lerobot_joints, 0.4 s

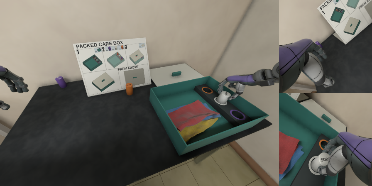R joints 107 75 -78 81 96 -51 -15, 571 -443 87, 0 0 -100, 95 30 0, 35, tips 16 20 124, 23 71 126, 6 71 125, -10 43 56. L joints 150 98 -96 126 78 -80 36, 419 398 218, 0 0 -100, -99 -15 0, 60, tips 15 -9 124, 21 -84 126, 4 -84 126, -12 -85 121. Torso joints 356. Base. Head 0 42. Camera 191 0 441, 74 0 -67, 0 -100 0
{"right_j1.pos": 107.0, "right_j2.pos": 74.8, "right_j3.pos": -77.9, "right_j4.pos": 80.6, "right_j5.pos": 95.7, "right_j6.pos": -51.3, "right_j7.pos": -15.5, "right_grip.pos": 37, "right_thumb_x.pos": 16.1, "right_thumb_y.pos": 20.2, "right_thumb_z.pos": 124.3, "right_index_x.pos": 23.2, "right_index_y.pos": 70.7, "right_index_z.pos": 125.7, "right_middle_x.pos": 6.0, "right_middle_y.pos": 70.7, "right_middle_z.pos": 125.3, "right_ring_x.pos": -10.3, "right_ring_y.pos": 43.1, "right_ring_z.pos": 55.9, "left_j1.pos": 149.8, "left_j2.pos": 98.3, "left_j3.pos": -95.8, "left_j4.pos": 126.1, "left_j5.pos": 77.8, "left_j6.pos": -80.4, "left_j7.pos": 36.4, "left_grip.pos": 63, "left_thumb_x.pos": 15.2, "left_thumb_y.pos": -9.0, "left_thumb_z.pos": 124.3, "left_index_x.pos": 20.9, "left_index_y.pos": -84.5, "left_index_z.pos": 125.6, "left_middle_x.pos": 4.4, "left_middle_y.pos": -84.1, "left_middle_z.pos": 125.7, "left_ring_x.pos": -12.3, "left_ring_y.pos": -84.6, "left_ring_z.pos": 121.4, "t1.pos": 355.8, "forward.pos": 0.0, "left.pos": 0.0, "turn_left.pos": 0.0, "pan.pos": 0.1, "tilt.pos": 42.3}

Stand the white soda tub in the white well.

{"right_j1.pos": 104.9, "right_j2.pos": 74.4, "right_j3.pos": -78.3, "right_j4.pos": 80.1, "right_j5.pos": 95.8, "right_j6.pos": -48.9, "right_j7.pos": -16.1, "right_grip.pos": 21, "right_thumb_x.pos": 17.3, "right_thumb_y.pos": 34.9, "right_thumb_z.pos": 121.3, "right_index_x.pos": 22.9, "right_index_y.pos": 61.9, "right_index_z.pos": 123.3, "right_middle_x.pos": 5.9, "right_middle_y.pos": 65.4, "right_middle_z.pos": 124.0, "right_ring_x.pos": -10.3, "right_ring_y.pos": 43.2, "right_ring_z.pos": 56.0, "left_j1.pos": 149.8, "left_j2.pos": 98.3, "left_j3.pos": -95.8, "left_j4.pos": 126.1, "left_j5.pos": 77.8, "left_j6.pos": -80.4, "left_j7.pos": 36.4, "left_grip.pos": 63, "left_thumb_x.pos": 15.3, "left_thumb_y.pos": -8.3, "left_thumb_z.pos": 124.0, "left_index_x.pos": 21.3, "left_index_y.pos": -83.7, "left_index_z.pos": 125.7, "left_middle_x.pos": 3.7, "left_middle_y.pos": -84.8, "left_middle_z.pos": 125.0, "left_ring_x.pos": -12.2, "left_ring_y.pos": -84.7, "left_ring_z.pos": 121.4, "t1.pos": 355.8, "forward.pos": -0.1, "left.pos": 0.0, "turn_left.pos": 0.0, "pan.pos": 0.1, "tilt.pos": 42.2}
